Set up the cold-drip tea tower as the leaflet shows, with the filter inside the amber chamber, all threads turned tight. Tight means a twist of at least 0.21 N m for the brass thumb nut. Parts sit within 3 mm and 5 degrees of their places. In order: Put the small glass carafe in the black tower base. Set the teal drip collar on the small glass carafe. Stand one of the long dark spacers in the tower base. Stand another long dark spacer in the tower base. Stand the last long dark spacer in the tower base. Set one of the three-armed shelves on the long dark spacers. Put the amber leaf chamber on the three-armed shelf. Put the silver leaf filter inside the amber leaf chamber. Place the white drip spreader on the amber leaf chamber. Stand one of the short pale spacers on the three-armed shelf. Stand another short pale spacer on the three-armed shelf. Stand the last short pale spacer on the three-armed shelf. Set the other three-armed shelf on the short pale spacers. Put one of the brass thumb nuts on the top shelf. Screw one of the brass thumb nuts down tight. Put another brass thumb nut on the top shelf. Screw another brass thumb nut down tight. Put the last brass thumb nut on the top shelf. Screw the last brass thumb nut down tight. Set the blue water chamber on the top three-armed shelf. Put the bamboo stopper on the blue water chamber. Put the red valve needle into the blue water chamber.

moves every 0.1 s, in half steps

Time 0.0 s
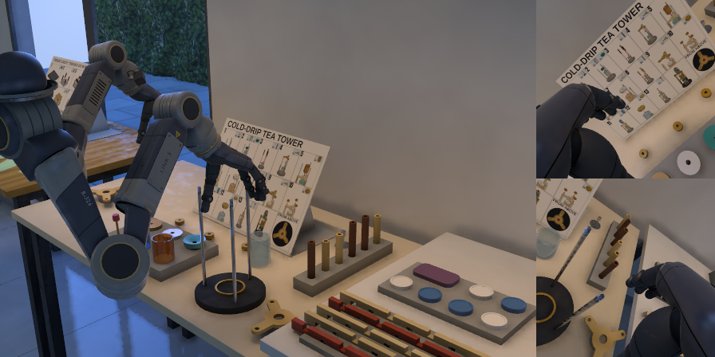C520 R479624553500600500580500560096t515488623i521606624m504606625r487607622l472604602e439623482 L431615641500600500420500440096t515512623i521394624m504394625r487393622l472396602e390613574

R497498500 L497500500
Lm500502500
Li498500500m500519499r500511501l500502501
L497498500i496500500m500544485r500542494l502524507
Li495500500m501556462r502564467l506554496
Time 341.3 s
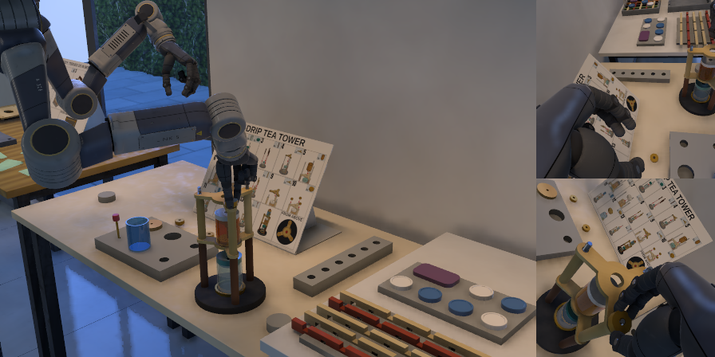C520 R479627562500600500515500599019t514530624i524564625m506564625r490540559l479540553e408583505 L439594673489591459404500527032t515476624i524430625m506430625r490460566l479461560e369600680

R497498500500550500500t504522492i499490496m500489495l500501498e462520498
R498498499500550500500l500501498
R500498500500550500500i498490497r500501499
R499498502500548500500
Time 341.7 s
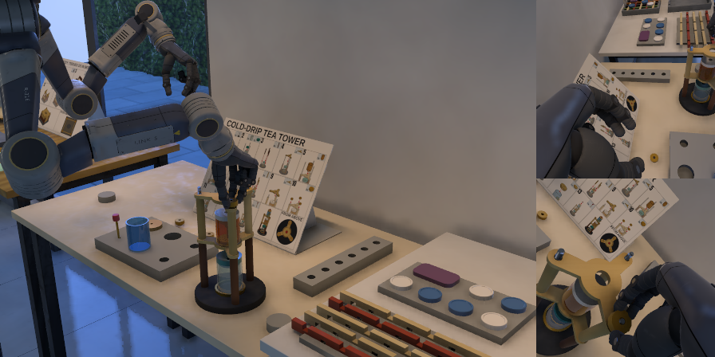C520 R479627562500600500551500586019t515530624i524564625m506564625r490541557l478542551e399588506 L439594673489591459404500527032t515476624i524430625m506430625r490460566l479461560e369600680

R497498500498548499500
R498498499498550499500m500489496r500501499
R500498500500550500500
R500498500500538500500e484516518
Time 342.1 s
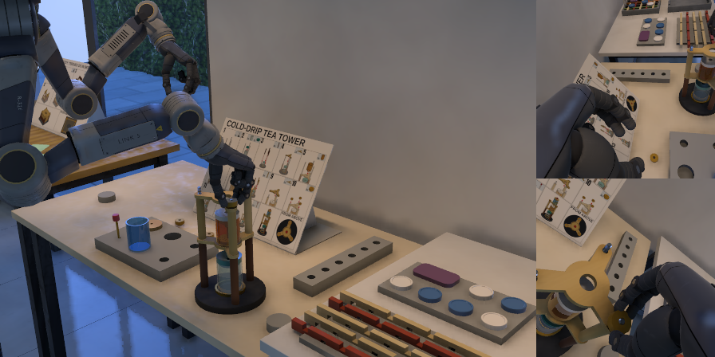C520 R479627563500600500579500562019t515529624i524564625m506564625r490542556l478542551e393594510 L439594673489591459404500527032t515476624i524430625m506430625r490460566l479461560e369600680

R498498499500520500500t503524491i498489496m499488495
Rt503527490i498487496m499487494
Rt504530488i498486495m499485493
Rt505531487i498485495m499484493
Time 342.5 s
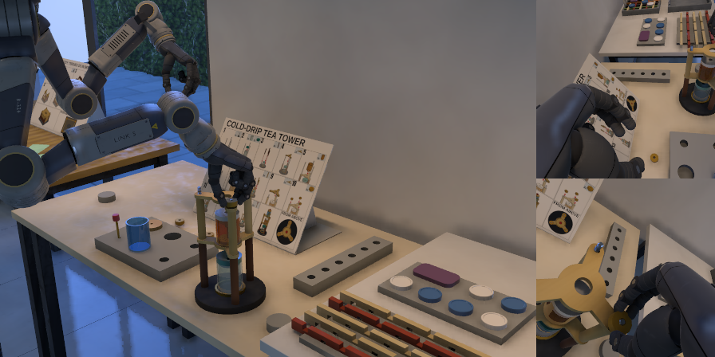C520 R479627563500600500584500555018t514530624i524563625m506564625r490543556l478542551e391595511 L439594673489591459404500527032t515476624i524430625m506430625r490460566l479461560e369600680

R498498499500508500500
R498498499500522500500
R498498499498532499500
R498498499498536499500
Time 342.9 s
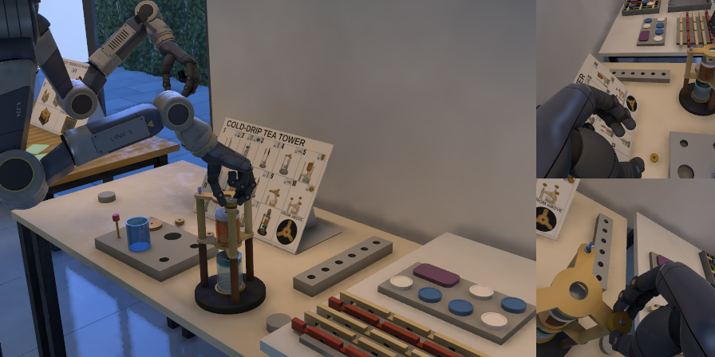C520 R479627563500600500592500539018t515530624i524562625m506564625r490543556l478542551e390597515 L439594673489591459404500527032t515476624i524430625m506430625r490460566l479461560e369600680

R498498499500538500500
R498498499500538500500t504528489i497488496m500486494e499516526
R500498497500528500500t504531487i497486495m500484493
R500498497500514500500
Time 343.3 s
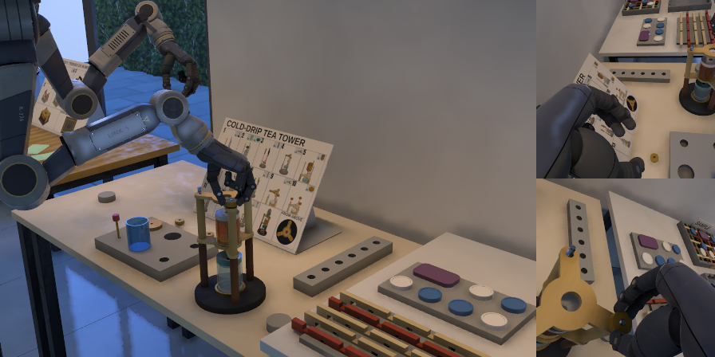C520 R479627563500600500599500517018t515530624i523562625m506564625r490543556l478542551e388601521 L439594673489591459404500527032t515476624i524430625m506430625r490460566l479461560e369600680

hold
hold
R500498497500514500500
R500498497500530500500
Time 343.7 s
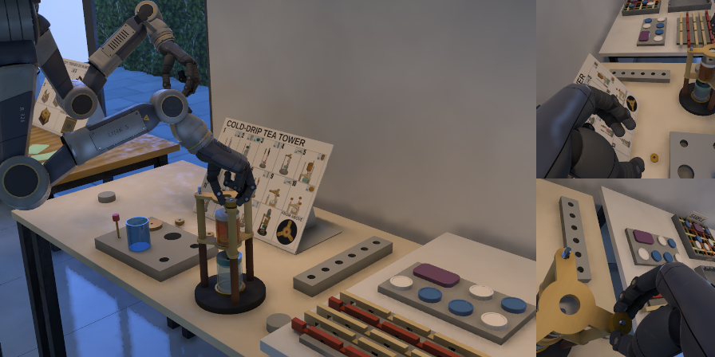C520 R479627563500600501600500509018t514530624i523562625m506564625r490543556l478542551e388602522 L439594673489591459404500527032t515476624i524430625m506430625r490460566l479461560e369600680

R500498497500538500500
R500498497498538499500
R498498496498536499500
R498498496500534500500
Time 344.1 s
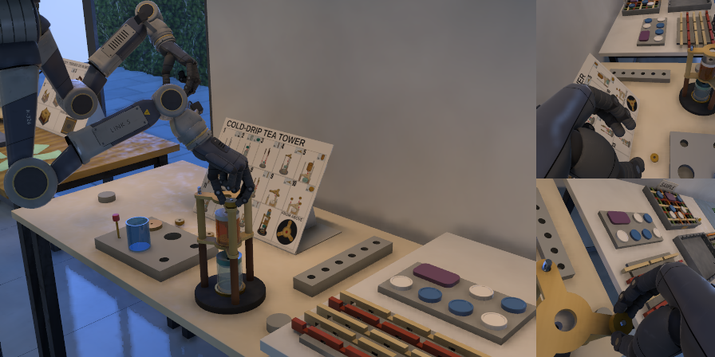C520 R479627563501600500598500482018t512530624i523561625m507564625r490543556l478542551e389604528 L439594673489590459404500527032t515476624i524430625m506430625r490460566l479461560e369600680

R498498496500522500500t508531487i498488495m499483492
hold
hold
Rt509534485i497486495m498481491
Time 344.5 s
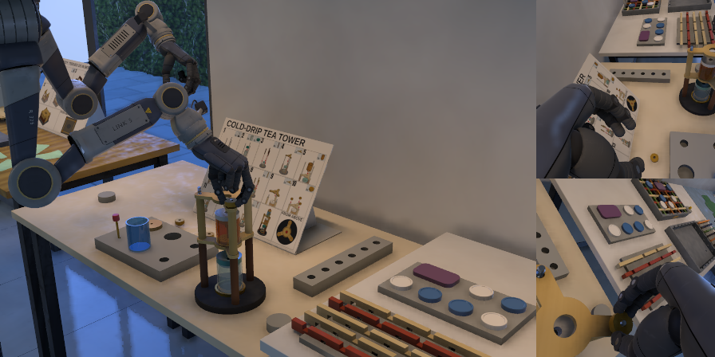C520 R479627563501600500597499475018t512530624i524561624m507565625r490543556l478542551e390604530 L439594673489591459404500527032t515476624i524430625m506430625r490460566l479461560e369600680

R498498496499504502500t509536483i497485494m498480490
R498498496499520502500t510537483
R498498496500538500500m499480490e531494505
R498498496500546500500
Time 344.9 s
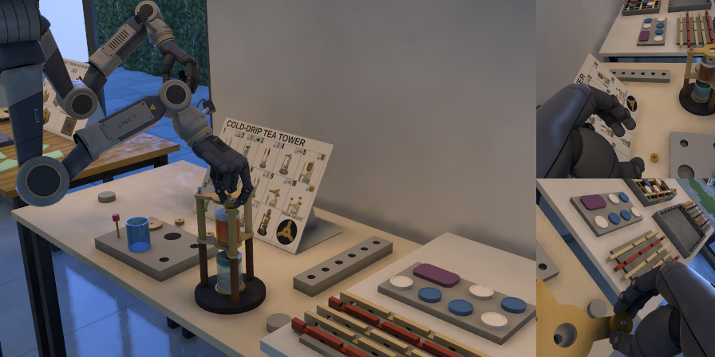C520 R479627563500600500591500458017t515531624i523561625m506564625r490543556l478542551e393604530 L439594673489591459404500527032t515476624i524430625m506430625r490460566l479461560e369600680

R498498496500544500500
R496498495500528500500
R496498495
hold
hold
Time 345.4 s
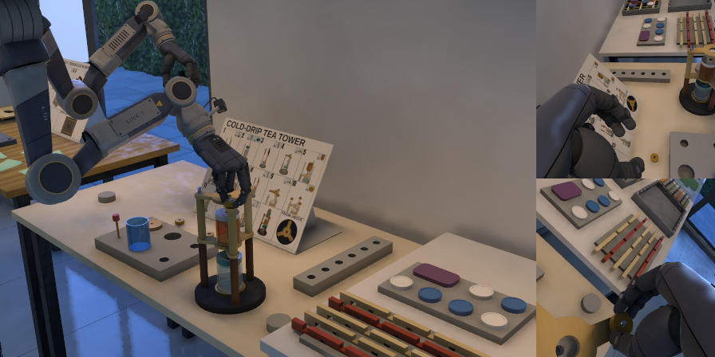C520 R479627563501600500583500444017t514531624i523561625m506565625r490543556l478542551e398604532 L439594673489590459404500527032t515476624i524430625m506430625r490460566l479461560e369600680

R496498495499514502500
R496498495499524502500
R498498496500528500500
R498498496500528500500
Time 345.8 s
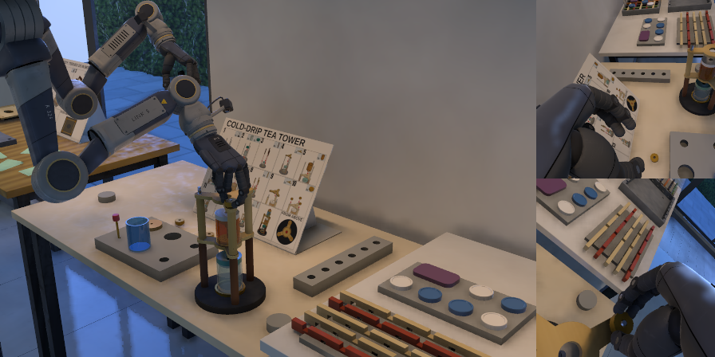C520 R479627563500600500574500433017t512531624i524561624m506565625r490543556l478542551e401603533 L439594673489590459404500527032t515476624i524430625m506430625r490460566l479461560e368600680

R496498495500518500500
hold
R498498496
Rt513536482m500479489
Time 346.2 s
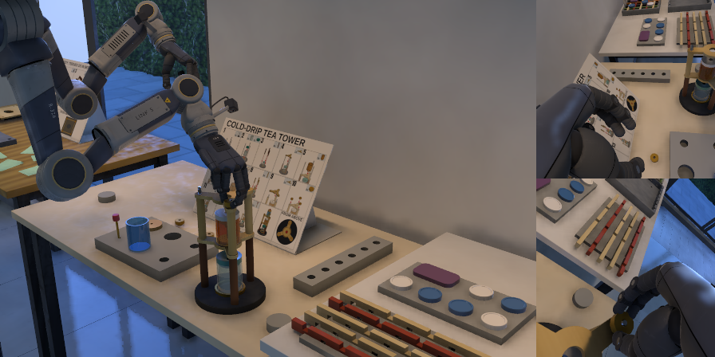C520 R479627563501600500569500428017t511531623i524560624m505565625r490543556l478542551e403603534 L439594673489590459404500527032t515476624i524430625m506430625r490460566l479461560e369600680

hold
hold
R498498496500492500500
R496498495500484500500
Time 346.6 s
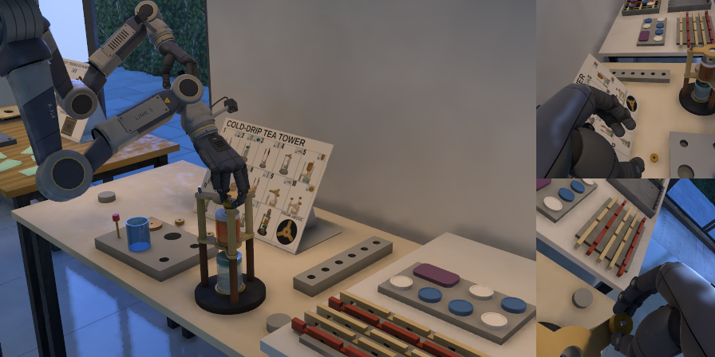C520 R479627563500600500571500430018t513530624i524560624m509565625r490543556l478542551e402603534 L439594673489591459404500527032t515476624i524430625m506430625r490460566l479461560e369600680

R497498498500480500500e488500489
R497498498500482500500
R497498498500488500500t511537482m496478489
hold
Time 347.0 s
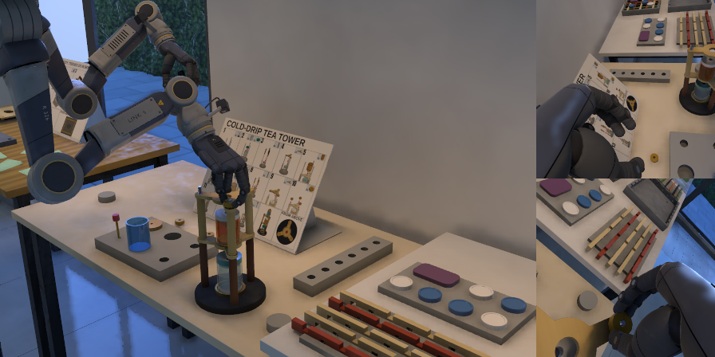C520 R478627562500600500579500439018t515530624i524561624m510564625r490543556l478542551e399603532 L439594673489591459404500527032t515476624i524430625m506430625r490460566l479461560e369600680

hold
Rt507529488i498488496m495483492
Rt502510497i499496499m498494498
Rt500499500i500501500m500501500
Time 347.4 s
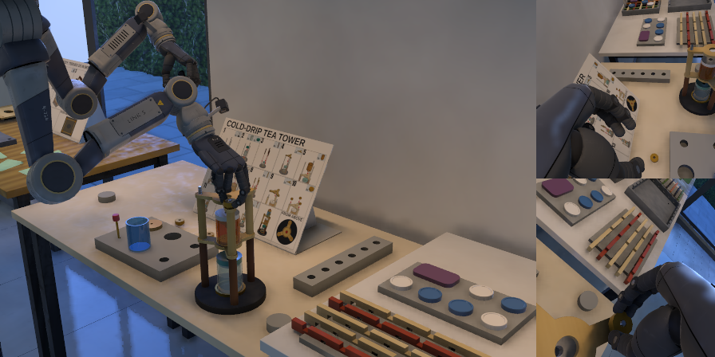C520 R478627563500600500580500440019t516529624i524561625m509565625r490543556l478542551e399603532 L439594673489591459404500527032t515476624i524430625m506430625r490460566l479461560e369600680

Rt500498500i500502500m501502500
Rt500497500i500504500m501503500
Rt501497500i500504500m501504500
Rt500488500i500514500m500511500r500500503l500498504
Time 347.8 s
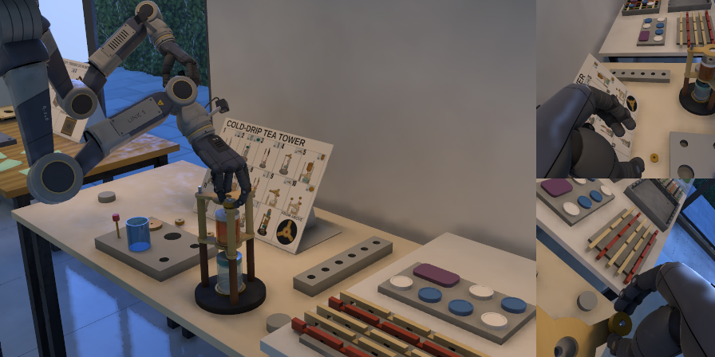C520 R478627562500600500579500439027t516525624i524566625m510569625r490543556l478542551e399603532 L439594673489591459404500527032t515476624i524430625m506430625r490460566l479461560e369600680

Rt500490500i500511500m498509500r500499503l500499503
Rm497506500r500498507l501498506
Rt500498500m497502500r500499504l501500503
Rl500500503
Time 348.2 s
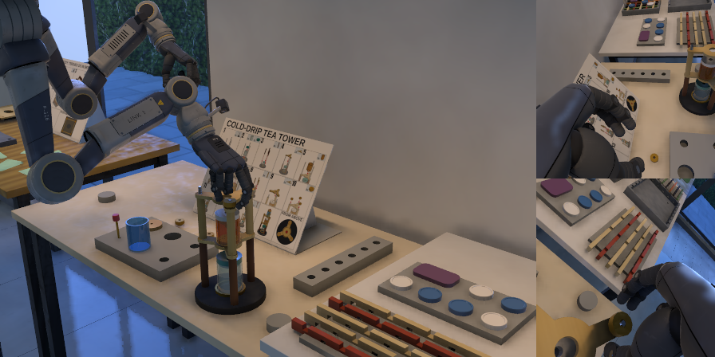C520 R478627562500600500579500439045t515516624i524576625m507577625r490541562l478540557e399603532 L439594673489591459404500527032t515476624i524430625m506430625r490460566l479461560e369600680

Rr500500502l500500502
R498494499m499500500
R497470500500496500500i499501500r500500502
R496446509500492500500r500500502l500500501
R491440530500480500500
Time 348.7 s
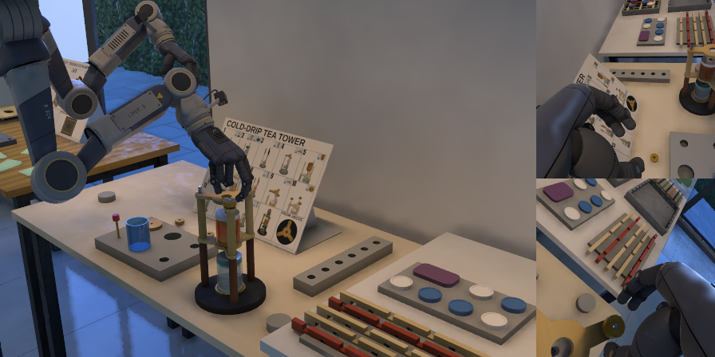C520 R478621563500600500581500441045t515516624i523577625m506577625r490541564l478540558e402602531 L439594673489591459404500527032t515476624i524430625m506430625r490460566l479461560e369600680

R484448553500468500500
R480478567500462500500r500499501e521492498
R478510573500462500500l501499501e506500502
R479526571500462500500e493504507
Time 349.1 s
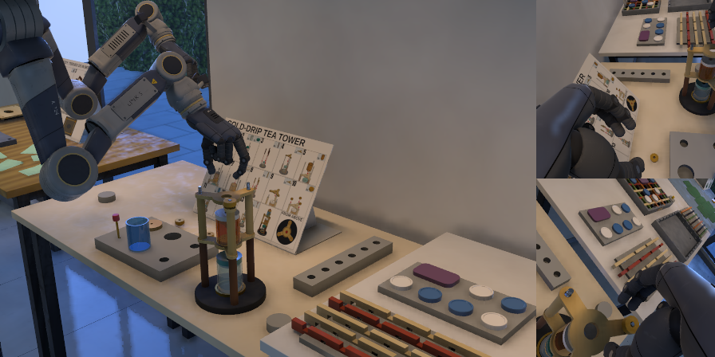C520 R475616577500600500594499465046t515516624i523577625m506577625r490540566l478539559e406601531 L439594673489591459404500527032t515476624i524430625m506430625r490460566l479461560e369600680

R480530569502462501500e490506507
R481530565502462501500e491504506
R480528562500462500500e495504504
R480526562500462500500e499502502
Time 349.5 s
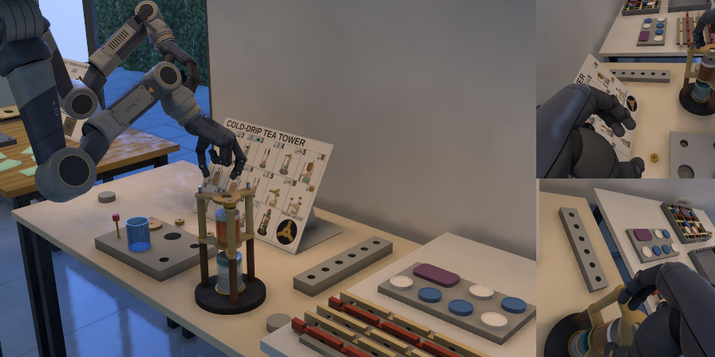C520 R471623591500600499600500493046t515516624i523577625m506577625r490540566l479539560e404602532 L439594673489591459404500527032t515476624i524430625m506430625r490460566l479461560e369600680

R481526560503462500500e503500502
R483526559503462500500e507498500
R484526557500462500500e512496501
R483526559500462500500e515492503
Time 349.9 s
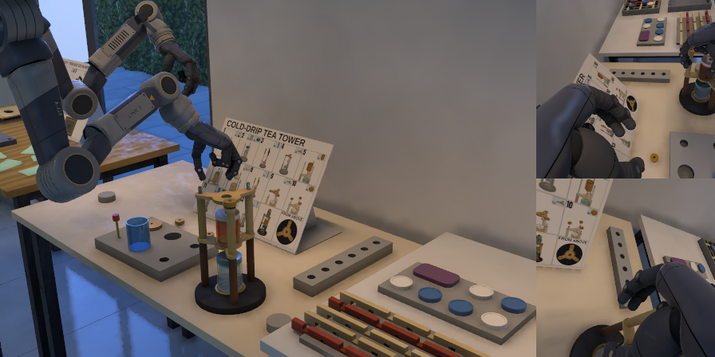C520 R467629605500600499598500522046t515516624i523577625m506577625r490540566l479539560e406601533 L439594673489591459404500527032t515476624i524430625m506430625r490460566l479461560e369600680

R483524559501462498500e518492503
R484524557501462498500e522492503
R484526557502464501500e528490505
R483526559502464501500e532488510
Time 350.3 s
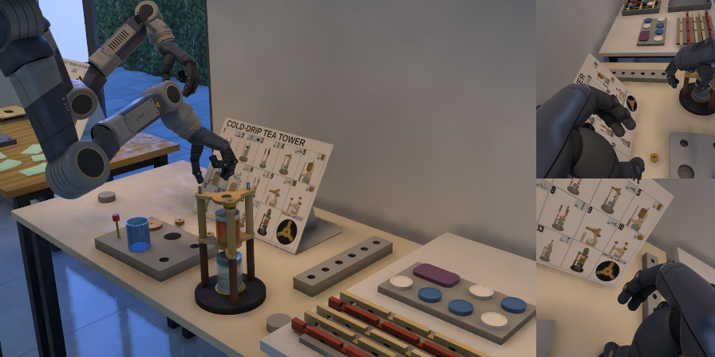C520 R464635618500600499587501549046t515516624i523577625m506577625r490540566l479539560e411599534 L439594673489591459404500527032t515476624i524430625m506430625r490460566l479461560e369600680

R483526559501462498500e535486513
R481526560501462498500
R482526563502462501500
R482528563502462501500
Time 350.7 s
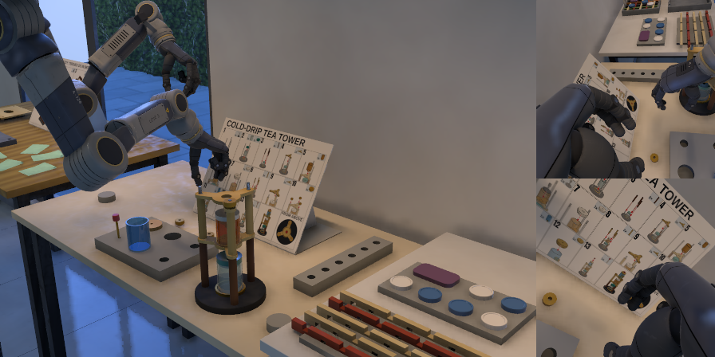C520 R460641632500600499570501572046t515516624i523577625m506577625r490540566l479539560e419596538 L439594673489591459404500527032t515476624i524430625m506430625r490460566l479461560e369600680

R482530563501462498500
R483540562501462498500
R483550559503462500500
R485566548502462501500e533478543
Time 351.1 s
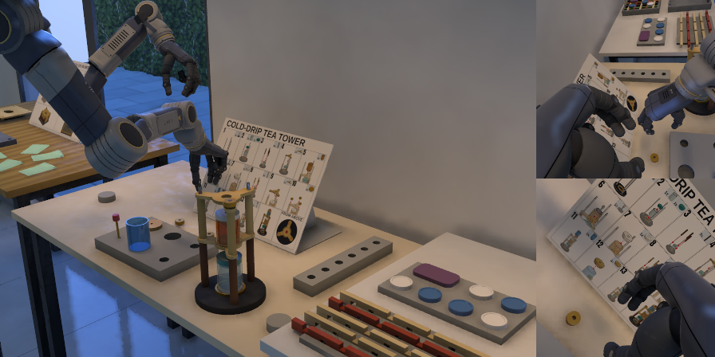C520 R457650645500600499546501589046t515516624i523577625m506577625r490540566l479539560e427592546 L439594673489591459404500527032t515476624i524430625m506430625r490460566l479461560e369600680

R490582535502466501500e527480544
R496594517501478498500e508494540
R498598503501490498500
R497586498
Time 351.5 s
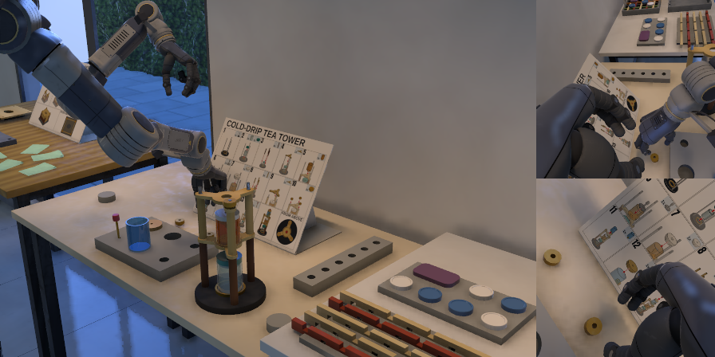C520 R455670651500600499529501596046t515516624i523577625m506577625r490540566l479539560e429590555 L439594673489591459404500527032t515476624i524430625m506430625r490460566l479461560e369600680

R500566497
R498538496
hold
hold
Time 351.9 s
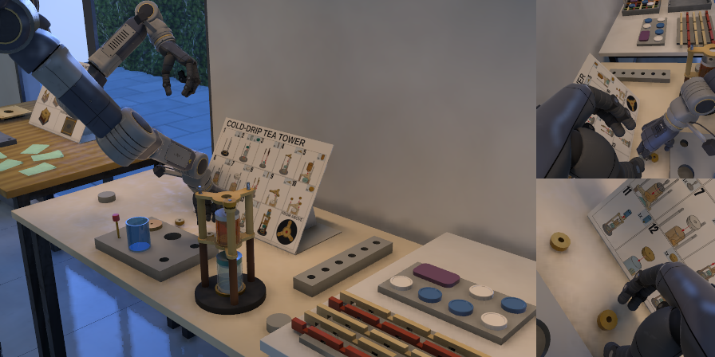C520 R456679650500600500529500596046t515516624i523577625m506577625r490540566l479539560e428592560 L439594673489591459404500527032t515476624i524430625m506430625r490460566l479461560e369600680

R498498499
hold
R497500500
R498512506
R501526513
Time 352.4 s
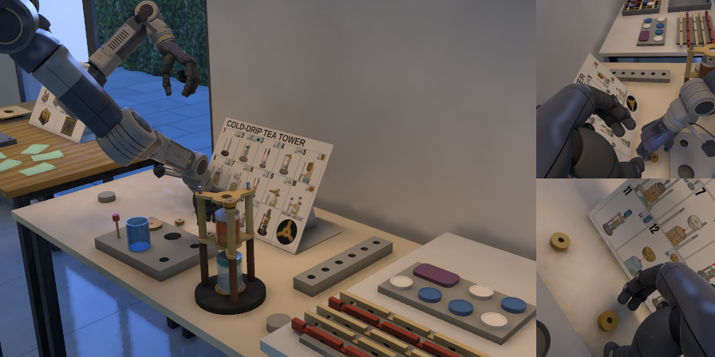C520 R456680651500600500529500596046t515516624i523577625m506577625r490540566l479539560e427592561 L439594673489591459404500527032t515476624i524430625m506430625r490460566l479461560e369600680

R501532513
R500532507
R499528502
R498520499
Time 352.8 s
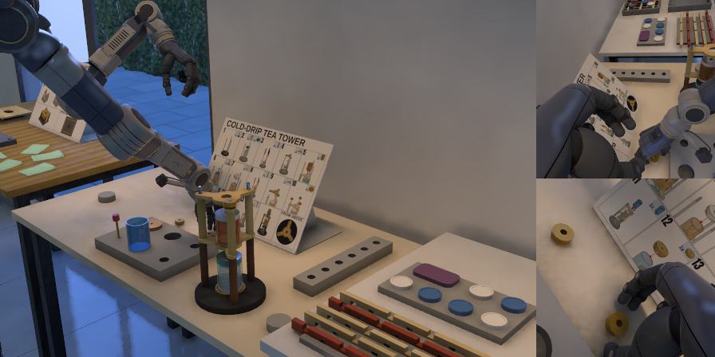C520 R456688653500600499529501596046t515516624i523577625m506577625r490540566l479539560e425592569 L439594673489590459404500527032t515476624i524430625m506430625r490460566l479461560e369600680

R497510498
hold
hold
hold
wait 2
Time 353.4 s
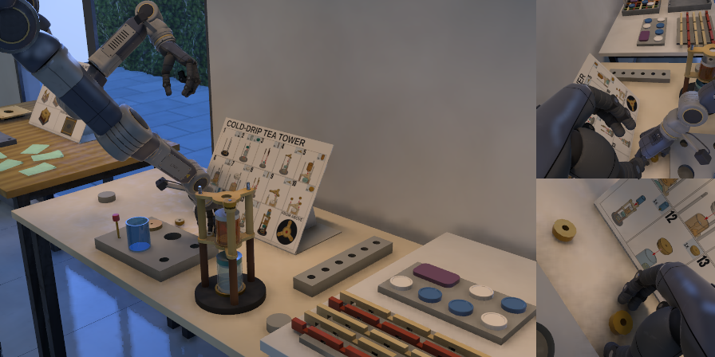C520 R456689653500600500529500596046t515516624i523577625m506577625r490540566l479539560e424593571 L439594673489590459404500527032t515476624i524430625m506430625r490460566l479461560e369600680

R496496495
hold
R498496496
hold
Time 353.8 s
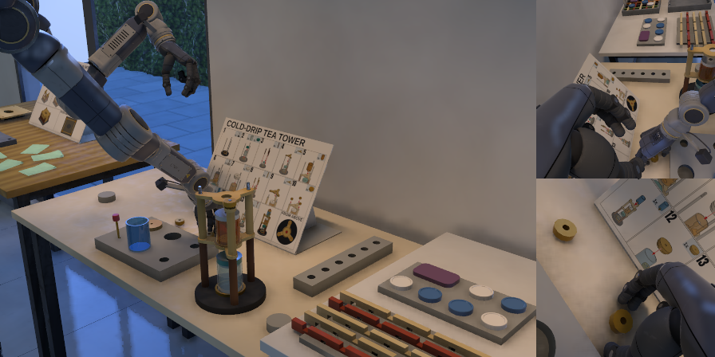C520 R456689653500600500529500596046t515516624i523577625m506577625r490540566l479539560e424593570 L439594673489590459404500527032t515476624i524430625m506430625r490460566l479461560e369600680

hold
Rt500504500i500497500m500496500
Rt500512500i500489500m500488500
hold
Rt500511500i500489500m500488500
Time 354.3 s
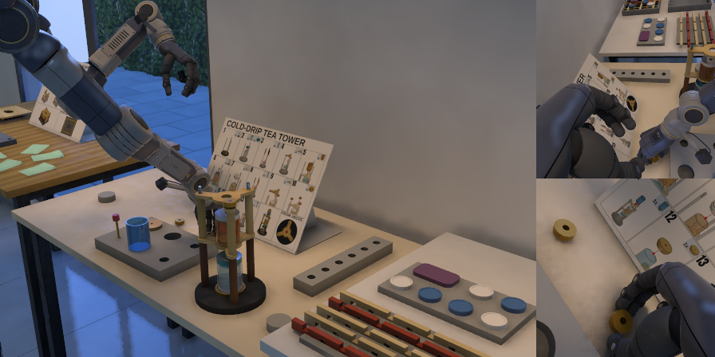C520 R456689653500600500529500596025t515527624i523567625m506567625r490540566l479539560e424593570 L439594673489590459404500527032t515476624i524430625m506430625r490460566l479461560e369600680

Rt500510500i500490500m500490500
Rt500504500i500494501m500499500
Rt500504498i500501499m500499498r500500499l500500499
Rt501510496i499499498m500497497r500500497l500500498
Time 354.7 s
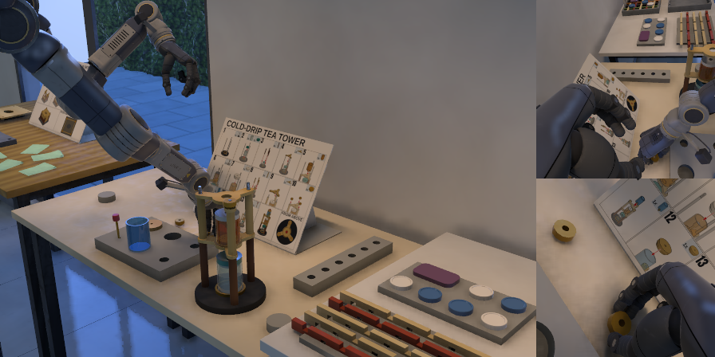C520 R456689653500600500529500596022t515528624i524565626m506564625r490540566l479539559e424593570 L439594673489590459404500527032t515476624i524430625m506430625r490460566l479461560e369600680

Rt501511496i499498498m500495498l501500497
Rt501507498m500496499r500500497
Rt500508499i499495499m500494499r500500497l501501497
Rt500508498m500494498r500500497
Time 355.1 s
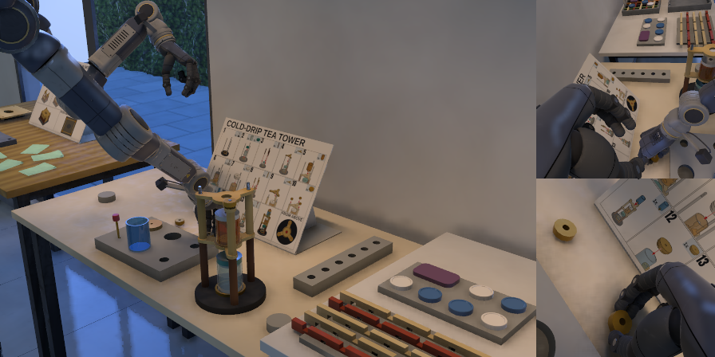C520 R456689653500600500529500596021t516529624i523565625m506564625r490540562l479539556e424593570 L439594673489590459404500527032t515476624i524430625m506430625r490460566l479461560e369600680

Rr500500497l500500498
R498492499t500510497i500495499r500500497l500500498
R498470499l500500498e520488480
R498444499r500501498l500501498e532482462
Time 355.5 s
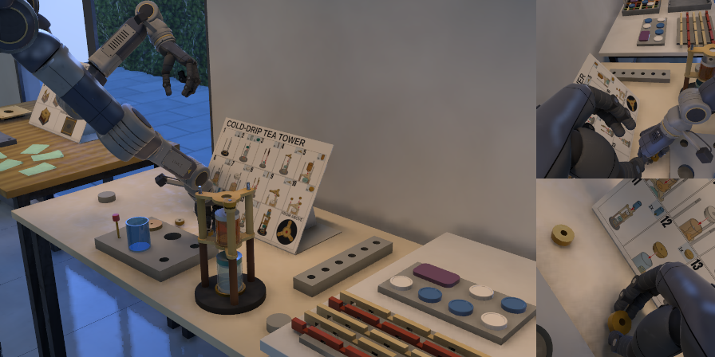C520 R456685653500600500529500596020t515529624i524565625m506564625r491540559l479540553e426592568 L439594673489590459404500527032t515476624i524430625m506430625r490460566l479461560e369600680

R498420496t501511497l500501498e533482447
R499404492t501513497i499494499m500494498r499501498e526484443
R506398482502504501500i499494498r499501499l500501499e520484441
R512400469500506500500i499493498m500493498r499501499l500501499e516484440
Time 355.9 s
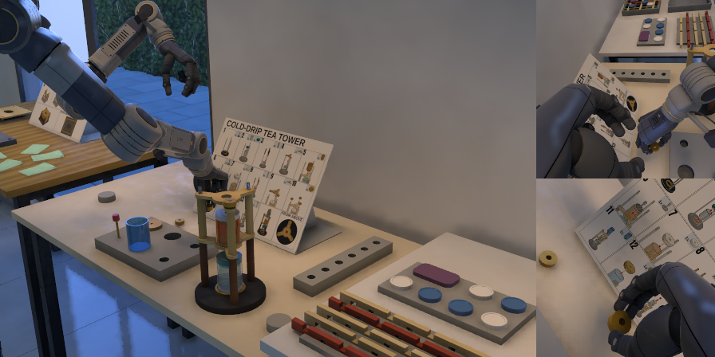C520 R457665651500600501531499595020t515529624i524565625m507564625r490541557l478541552e431588555 L439594673489590459404500527032t515476624i524430625m506430625r490460566l479461560e369600680

R522412452500508500500m499492497r500502499e511484437
R530424438499508502500
R535434427499508502500
R538440419499508502500t501513496m500495498
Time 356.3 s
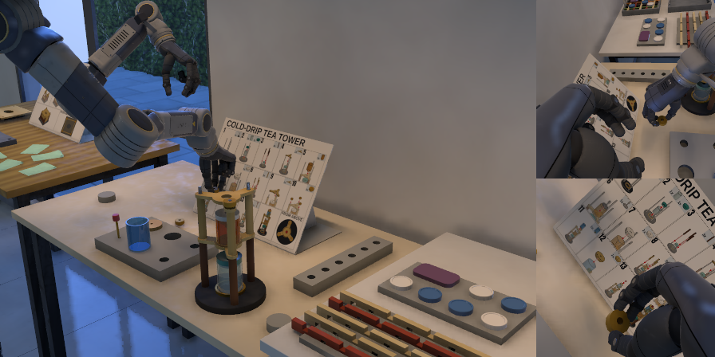C520 R464649637501600500537499593018t515529624i524565625m506561624r490543556l478541551e432585540 L439594673489590459404500527032t515476624i524430625m506430625r490460566l479461560e368600680

R539444417499508502500
R538446419500508500500e498474437
R538446419500508500500
R539446417499508502500
